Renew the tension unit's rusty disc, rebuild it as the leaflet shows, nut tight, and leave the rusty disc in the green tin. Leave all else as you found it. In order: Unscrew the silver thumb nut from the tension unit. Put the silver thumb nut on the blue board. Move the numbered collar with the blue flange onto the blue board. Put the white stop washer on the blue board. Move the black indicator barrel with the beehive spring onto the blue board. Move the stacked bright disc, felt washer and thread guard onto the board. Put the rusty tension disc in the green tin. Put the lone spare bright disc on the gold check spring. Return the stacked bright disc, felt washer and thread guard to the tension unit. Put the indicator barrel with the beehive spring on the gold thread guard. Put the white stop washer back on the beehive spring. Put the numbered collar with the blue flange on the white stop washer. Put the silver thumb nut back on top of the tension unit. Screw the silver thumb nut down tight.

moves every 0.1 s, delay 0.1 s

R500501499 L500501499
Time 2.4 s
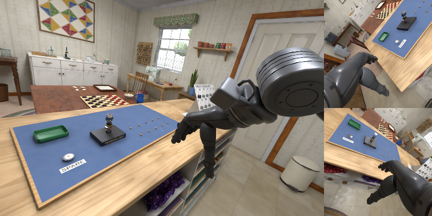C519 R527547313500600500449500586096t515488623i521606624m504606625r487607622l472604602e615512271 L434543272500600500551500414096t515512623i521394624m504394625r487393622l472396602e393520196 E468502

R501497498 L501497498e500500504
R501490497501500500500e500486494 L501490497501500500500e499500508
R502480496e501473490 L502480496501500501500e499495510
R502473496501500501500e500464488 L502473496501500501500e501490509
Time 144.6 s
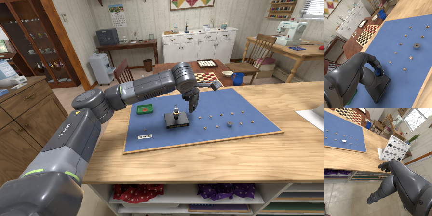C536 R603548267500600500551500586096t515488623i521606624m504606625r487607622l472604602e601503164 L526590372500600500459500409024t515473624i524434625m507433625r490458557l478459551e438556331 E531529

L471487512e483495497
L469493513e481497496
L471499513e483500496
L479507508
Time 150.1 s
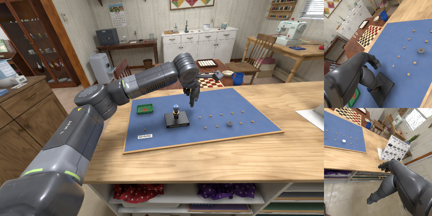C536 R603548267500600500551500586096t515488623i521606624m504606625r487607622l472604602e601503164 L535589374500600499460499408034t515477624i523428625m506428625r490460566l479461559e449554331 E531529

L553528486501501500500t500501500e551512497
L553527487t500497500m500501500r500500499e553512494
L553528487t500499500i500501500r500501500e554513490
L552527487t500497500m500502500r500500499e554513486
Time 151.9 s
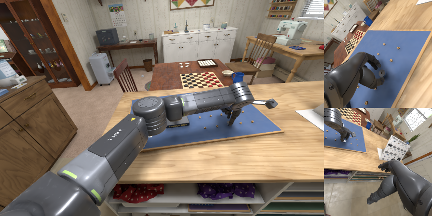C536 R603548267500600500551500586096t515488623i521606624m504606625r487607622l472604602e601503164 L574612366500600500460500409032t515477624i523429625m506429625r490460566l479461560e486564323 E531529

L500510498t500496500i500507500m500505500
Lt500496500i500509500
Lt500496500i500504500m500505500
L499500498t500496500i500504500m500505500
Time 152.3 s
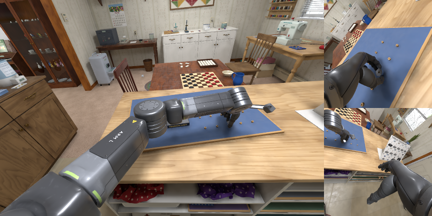C536 R603548267500600500551500586096t515488623i521606624m504606625r487607622l472604602e601503164 L574615366500600500459500409023t515473624i523436625m506434625r490460566l479461560e486565323 E531529

Lt500501500i501500500m500502500
Lt500497499i500502499r500500499l500500499
Lt500492498i499503499m500502498r500500497l500500497
hold
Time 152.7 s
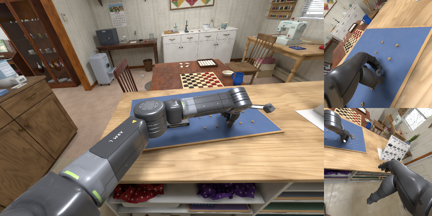C536 R603548267500600500551500586096t515488623i521606624m504606625r487607622l472604602e601503164 L574615366500600500459500409020t515472624i524437625m506436625r490460565l479461559e486565323 E531529

Lt501492498i500504499m500503498r500500497l501500497
Li500505499m500504499r500500497
Lt501494499r500500497l501500498
Li499504499r500500497l500500498
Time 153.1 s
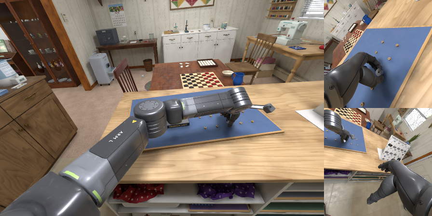C536 R603548267500600500551500586096t515488623i521606624m504606625r487607622l472604602e601503164 L574615366500600500459500409018t515470624i524437625m506436625r490460561l479461555e486565323 E531529

hold
Lm500502499r500499498l500500498
hold
L499496498
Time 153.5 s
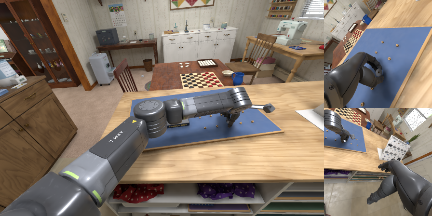C536 R603548267500600500551500586096t515488623i521606624m504606625r487607622l472604602e601503164 L574615366500600500459500409019t515471624i524438625m506436625r491460559l479461553e486565323 E531529

L499488498r499499499l500499499
L495480499500498500500
L488478500500495500500
L479481502500491500500r500499499l500499499
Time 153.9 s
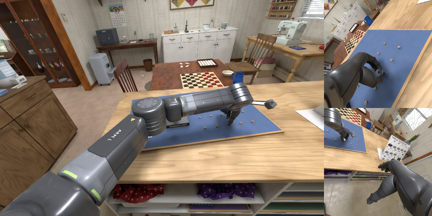C536 R603548267500600500551500586096t515488623i521606624m504606625r487607622l472604602e601503164 L572609366500600500462500408019t515471624i524438625m506436625r490459558l479460552e484562324 E531529

L473483504500488500500
L471485504500487500500e486491506
L471486504500486500500t501492498m500503499r500499499e487491505
L470486504500486500500t501493498e487491505
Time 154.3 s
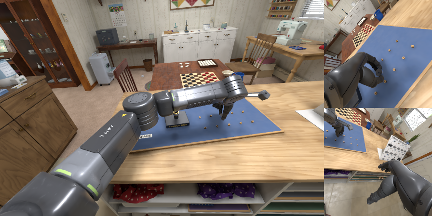C536 R603548267500600500551500586096t515488623i521606624m504606625r487607622l472604602e601503164 L562602368500600500478500402019t515471624i524438625m506436625r490458557l478459551e477559327 E531529

L470486505500486500500
L470487505500486501500
L471486505500486501500
L470486504500486501500
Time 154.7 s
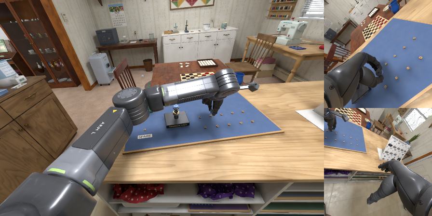C536 R603548267500600500551500586096t515488623i521606624m504606625r487607622l472604602e601503164 L550597371500600501497501400019t515471624i524438625m506436625r490458556l478459551e470556329 E531529

L471486504500487500500
L470486504500487500500
L471486505499486500500
L471486505499486501500
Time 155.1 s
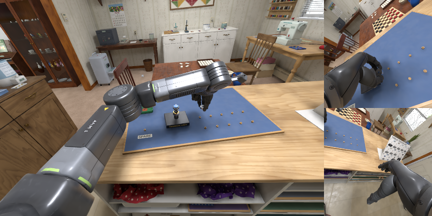C536 R603548267500600500551500586096t515488623i521606624m504606625r487607622l472604602e601503164 L538591373501600500515500401019t515471624i524438625m506436625r490458556l478459551e464554330 E531529

L470486505500486501500e492492501
L470487504500486501500e489492500
L469488504500486500500
L470491504500486500500
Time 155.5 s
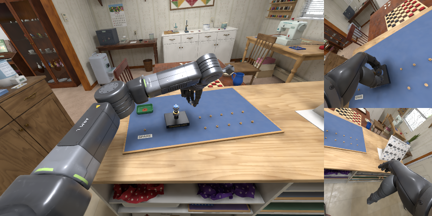C536 R603548267500600500551500586096t515488623i521606624m504606625r487607622l472604602e601503164 L527586376500600500534500406019t515471624i524438625m506436625r490458556l478459551e459551331 E531529

L468494505500486500500
L469496505500486501500
L468499505500487501500e488494500
L475504504500489500500e491493500
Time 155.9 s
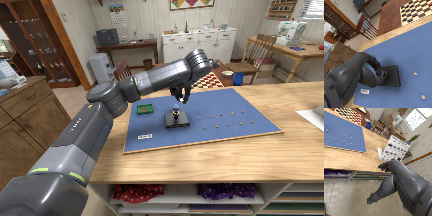C536 R603548267500600500551500586096t515488623i521606624m504606625r487607622l472604602e601503164 L515585379500600500551500414019t515471624i524438625m506436625r490458556l478459551e453551331 E531529

L484509502500493500500e495497500
L494511499
hold
L500502498
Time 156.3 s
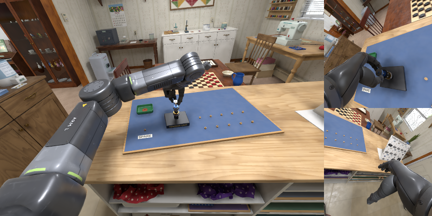C536 R603548267500600500551500586096t515488623i521606624m504606625r487607622l472604602e601503164 L510588379500600500556500417019t515471624i524438625m506436625r490458556l478459551e450550331 E531529

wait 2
L500502499
L501503499
L501504499
L501504498
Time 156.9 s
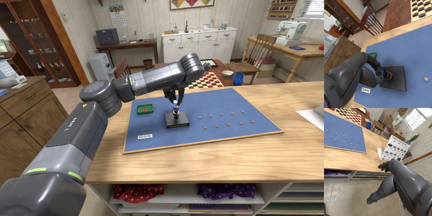C536 R603548267500600500551500586096t515488623i521606624m504606625r487607622l472604602e601503164 L510588380500600500556500417019t515471624i524438625m506436625r490458556l478459551e450550331 E531529

L500504498
L500503498
L500502498
hold
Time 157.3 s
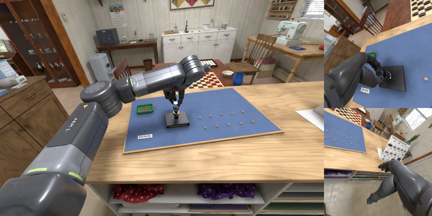C536 R603548267500600500551500586096t515488623i521606624m504606625r487607622l472604602e601503164 L511590380500600500556500417019t515471624i524438625m506436625r490458556l478459551e450551331 E531529

hold
hold
L500502498t501490498i499505499m500504499
L500504498t501488497i499506499m500505499
L500505498t502487496i499507498m500506498
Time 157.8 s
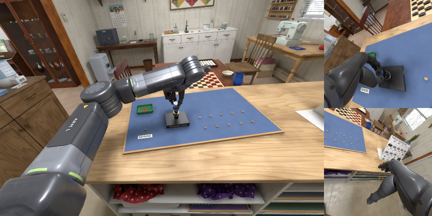C536 R603548267500600500551500586096t515488623i521606624m504606625r487607622l472604602e601503164 L511590380500600500556500417018t515470624i523438625m506436625r490458556l478459551e450551331 E531529

L500503498500502500500i499508498m500507498
L500502498500513500500
L500502498500527500500t501486496
L500502498500543500500t501484495i499509497m499507497e464502497
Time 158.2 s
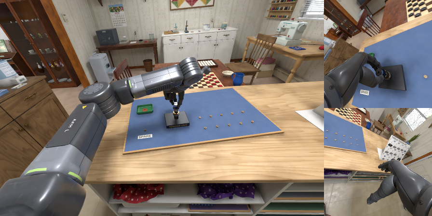C536 R603548267500600500551500586096t515488623i521606624m504606625r487607622l472604602e601503164 L510591380500600500542500409017t516470624i524439625m506437625r490458556l478459551e445552331 E531529

L499502498500554500500t501481495m499508497
L499501498500559500500t502480494i499510497
L499501498500560500500i498509497l500499500
L499501498500558500500t501481494e473508493
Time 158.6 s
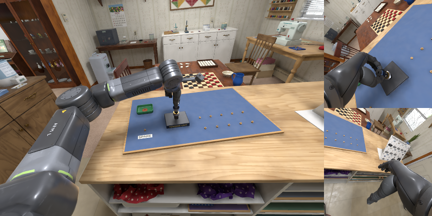C536 R603548267500600500551500586096t515488623i521606624m504606625r487607622l472604602e601503164 L511591380499600500469499405016t516470624i524439625m506437625r490458556l478458551e428554329 E531529

L499501498500555499500t501483494
L499501499500553499500
L499501499500551499500
L499500499500551499500
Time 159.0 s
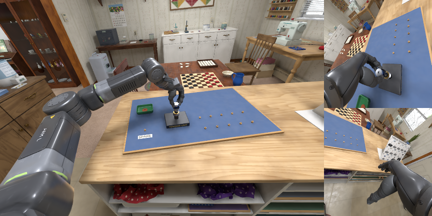C536 R603548267500600500551500586096t515488623i521606624m504606625r487607622l472604602e601503164 L510591380499600500415499448017t516470624i524438625m505437625r490457556l478458551e423557327 E531529

L499500499500552499500
L499500499500553499500
L499500498501547499500e547500511
L500500498501535499500t500488497i499507498m500506498
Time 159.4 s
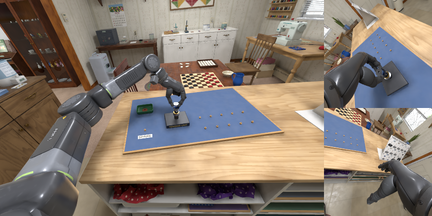C536 R603548267500600500551500586096t515488623i521606624m504606625r487607622l472604602e601503164 L510591380500600500401500513017t516470624i524438625m505437625r490457556l478458551e434559330 E531529

L500500498501508500500t500497499i500502499m500502499
L500500498500481501500t500501500i500499500m500499500
L499500498500459501500t500501500m500498500e472498494
L499500498500450500500t500502500i499498500m500498500
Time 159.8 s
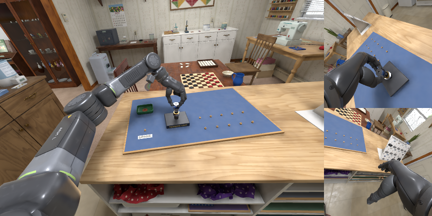C536 R603548267500600500551500586096t515488623i521606624m504606625r487607622l472604602e601503164 L510591380499600500400499500020t516471624i524436626m506435626r490457556l478458551e431559329 E531529

L500500498501447499500t500502500i500498500m500498500
L501500498501448499500t500504500i500494500m500496500r500501502l500501501
L501500498500448500500t499503500i500495499l500502503
L501500497500448500500r500502506l501502506e511498504
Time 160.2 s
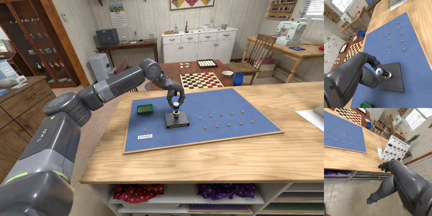C536 R603548267500600500551500586096t515488623i521606624m504606625r487607622l472604602e601503164 L510591380500600500424500436028t516475624i524431625m506431626r490458558l478459552e422556327 E531529

L502500498500446500500i500499500m501499500r500501504l501501503
L502500498500443500500t500501501l500500502
L502499498500440500500t500497501i500502501m500504500r500500505l500501504
L501500498500438500500t500496500i500505500m500506500
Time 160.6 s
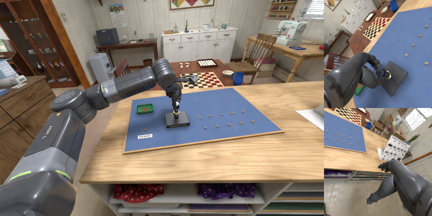C536 R603548267500600500551500586096t515488623i521606624m504606625r487607622l472604602e601503164 L510591380501600500488500401030t515475625i524430626m506431626r490460563l478460557e432554329 E531529

L501501498500440501500t500495500i500506500e557495508
L501501498500448501500t500496499i499503499m500501499
L501500497500463501500t501490498i499504499m500503498r500500498l501500498e540491501
L500500497500491501500t502484495i499506498m500506497r500500497
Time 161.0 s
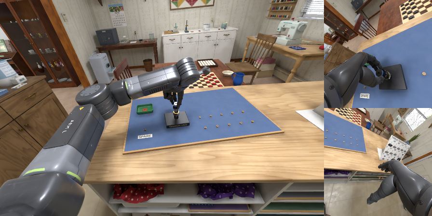C536 R603548267500600500551500586096t515488623i521606624m504606625r487607622l472604602e601503164 L511591380501600501554500416021t514471624i523436625m506436625r490460566l479461559e448552331 E531529

L499500498499520501500t502481494i499507498m500508497l501500497e487494499
L499501498499543501500r500500497l501500497
L499500498499555500500i499507498r500500497
L499500498500561500500t501484495r500500497l501500498
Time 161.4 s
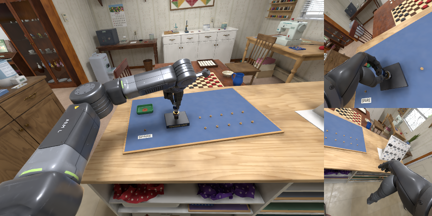C536 R603548267500600500551500586096t515488623i521606624m504606625r487607622l472604602e601503164 L510591380500600500513500401018t515469624i523436625m506437624r490460562l479461556e437552330 E531529

L499500498500563500500t501485496i499506498m499506498r500500497l500500498
L500500498500560500500t500486496m499505498l500500498
L500500498500556499500t500488497i499505499r500499497l500500498
L500500499500554499500t500489497m500505499l500499498
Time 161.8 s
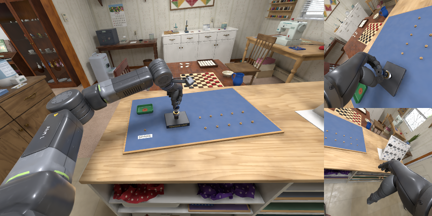C536 R603548267500600500551500586096t515488623i521606624m504606625r487607622l472604602e601503164 L510591379499600500439499421018t515469624i523436625m505437624r491460559l479461553e424556327 E531529

L499500499500554499500i500505499m501504499e505507502
L500500499500553499500t500490497r499499499l500499499
L500500499500553499500t499491498i500504499r499499499l500499499
L500501498500552499500t499492498m500503499
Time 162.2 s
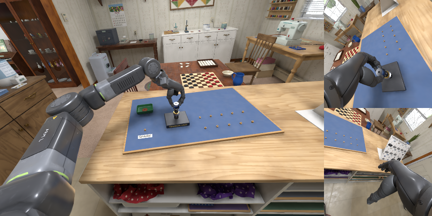C536 R603548267500600500551500586096t515488623i521606624m504606625r487607622l472604602e601503164 L510591380499600500402499480018t515469624i524436625m507437625r490458557l479460552e427558328 E531529

L500501498500547499500t499493498r500499499l500499499
L500500497499536500500t499496499i499503499m500502499l500499500
L500500497499508500500t500499500i500501500m500501500l500500501
L500501497500480500500t500501500i500499500m500499500r500501501l500501501e489499498
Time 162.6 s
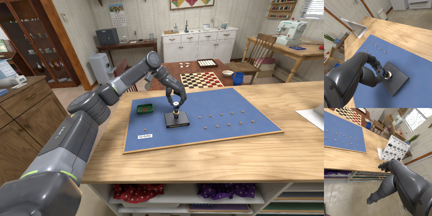C536 R603548267500600500551500586096t515488623i521606624m504606625r487607622l472604602e601503164 L510591380500600500403500524019t515470624i524435625m507436625r490458556l478459551e437559330 E531529

L500501497500459500500t500501500
L500500497500451500500t501502500i500498500m500498500
L501500497500448500500t501502500i500497500m500498500
L501500498501447500500t500504500i500497500m500497500
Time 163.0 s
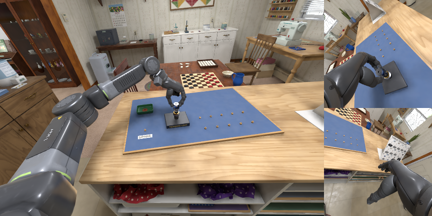C536 R603548267500600500551500586096t515488623i521606624m504606625r487607622l472604602e601503164 L510591380499600500406499466024t515472624i524433625m507433625r490459557l478460552e425558327 E531529

L501500497500448500500t500503500
L501500498500447499500t500503500m500498500r500500503l501501502
L501499498500446499500r500501504l501501504
L502500498501443500500i500499500l501501503
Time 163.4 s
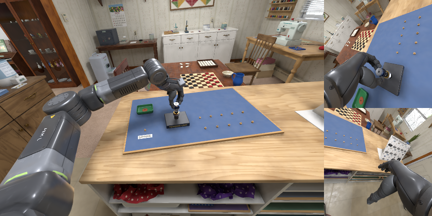C536 R603548267500600500551500586096t515488623i521606624m504606625r487607622l472604602e601503164 L510591380500600500451500413030t515476624i524431625m507431625r490459560l478461554e425555327 E531529

L502500498500440501500t500496500i500503500m500504500r500501506l500500506
L502500498500438501500t500495500i500504500m500505500
L501500498500440500500t500495500i500504500m500505500r500500504
L500501498500447501500i500501500m500501500
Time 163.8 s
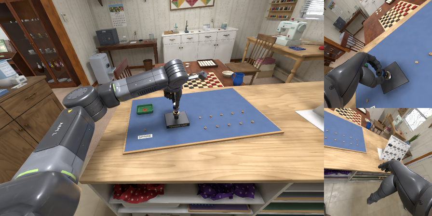C536 R603548267500600500551500586096t515488623i521606624m504606625r487607622l472604602e601503164 L511591380501600501529500404022t515472625i524434625m507435625r490460565l478461560e441554331 E531529

L500501497499460501500t501491498i499503499m499504498r500499499l501500499e544496502
L500501497499476501500t502484495i499506498m499507497r500500497l501500497
Lt502483494i499507498m499507497
Lt502484495i499507498m500508497r500500497l501500497
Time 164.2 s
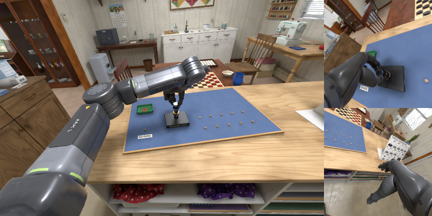C536 R603548267500600500551500586096t515488623i521606624m504606625r487607622l472604602e601503164 L510591380500600500562500421018t514469624i523436625m506437625r490460563l479461557e451552331 E531529

Lt502485496m500507498r500500497
Lt502486496r500500497l500500498
L500500499500508500500m500506498r500500497l500500498
L500500498500522500500t502487496i499505499m500505498l500500498
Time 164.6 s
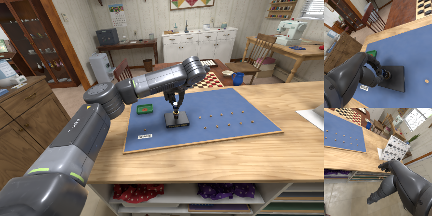C536 R603548267500600500551500586096t515488623i521606624m504606625r487607622l472604602e601503164 L510591380500600500560500420018t514470624i523436625m506437625r490460560l479460555e451552331 E531529

L500501498500539500500t501489497m500504498r500499497l500499498e470500499
L500501498500551500500t501490497i500504499l500499498
L499501498500558500500l500499498
L499501498500562500500t500491498m500503499r499499499
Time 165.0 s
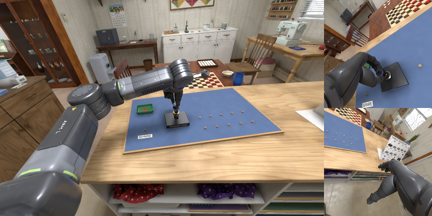C536 R603548267500600500551500586096t515488623i521606624m504606625r487607622l472604602e601503164 L510591380500600500502500400018t515470624i524436625m506437624r491459557l479459552e435553330 E531529

L500500498500560500500l500499499e464508491
L500501498500557499500r499499499
L500500498500554499500r500498499
L500501498500553499500
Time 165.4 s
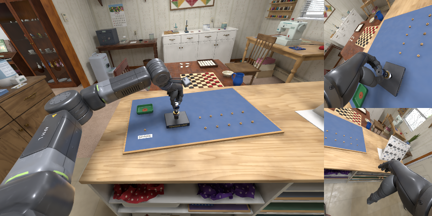C536 R603548267500600500551500586096t515488623i521606624m504606625r487607622l472604602e601503164 L510591380499600500431500427018t515469624i524436625m506437625r490458556l478458551e423556327 E531529

L500501498499552499500
L500501499499553499500t500493498i499504499
L500501498500553500500
L500501498500550500500e545501510
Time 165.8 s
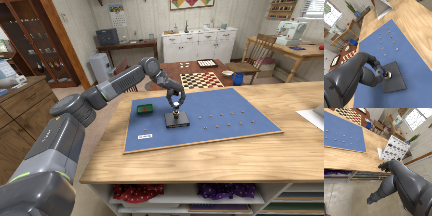C536 R603548267500600500551500586096t515488623i521606624m504606625r487607622l472604602e601503164 L510591380500600500401500489018t515470624i524436625m506437625r490457556l478458551e429559329 E531529

L500500497500544500500m500503499
L500500497500522500500t500497500i500502500m500501500
L500500497501493500500t500501500i501500500m500499500
L500501498501468500500i500499500
